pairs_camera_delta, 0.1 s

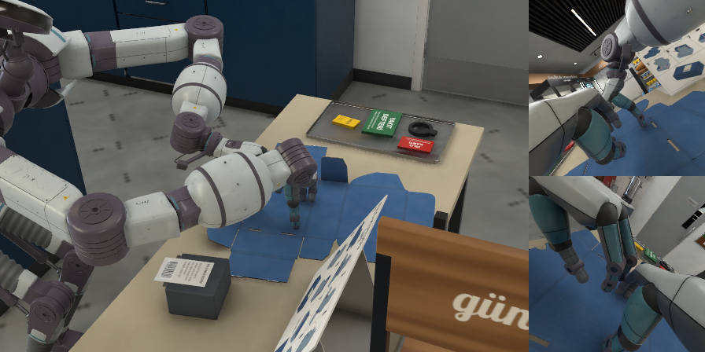R 92 83 1738, 6 82 57, 28 -56 78, 91, tips 19 2 152, 29 112 154, 5 114 154. L 13 32 1730, 56 76 33, -77 34 54, 30, tips 21 -33 153, 30 -83 155, 6 -84 154. Base. Camera 1084, -4 -82 -57

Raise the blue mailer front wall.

R: position x=+0 y=+24 z=+14 rotation rx=+0.0 ry=-0.5 rz=+0.4 grip=-2 thumb thumb_x=+3 thumb_y=+2 thumb_z=+1 index index_x=+1 index_y=+0 index_z=+1 middle middle_x=+1 middle_y=-1 middle_z=+1 | L: position x=-5 y=+0 z=+1 rotation rx=+0.0 ry=-0.1 rz=+0.2 thumb thumb_x=+0 thumb_y=-1 thumb_z=+0 index index_x=+0 index_y=-1 index_z=+0 middle middle_x=-1 middle_y=+0 middle_z=+0 | base forward=+0 left=+0 turn_left=+0.0
